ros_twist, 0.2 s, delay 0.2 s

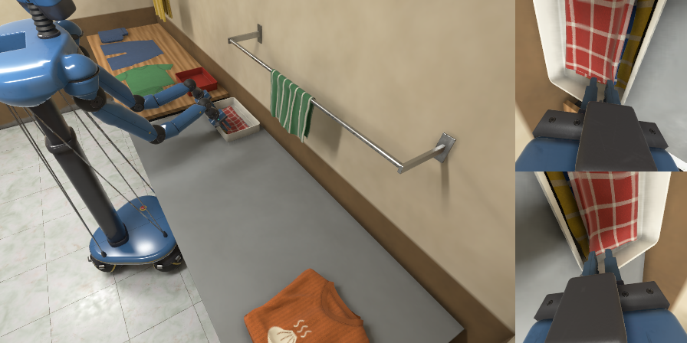R 701 -57 71, 53 -2 -85, 85 -3 53, 17. L 709 184 75, 53 -2 -85, -85 4 -53, 17. Base. Camera 133 -1431 1133, 35 62 -70, 87 -50 -1

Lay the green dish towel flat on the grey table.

right_twist: {linear: {x: -0.034, y: -0.002, z: 0.086}, angular: {x: 0.01, y: -0.06, z: 0.05}}
right_gripper: {position: 0.017}
left_twist: {linear: {x: -0.040, y: -0.004, z: 0.081}, angular: {x: -0.02, y: -0.03, z: 0.03}}
left_gripper: {position: 0.017}
cmd_vel: {linear: {x: 0.000, y: 0.000}, angular: {z: 0.00}}
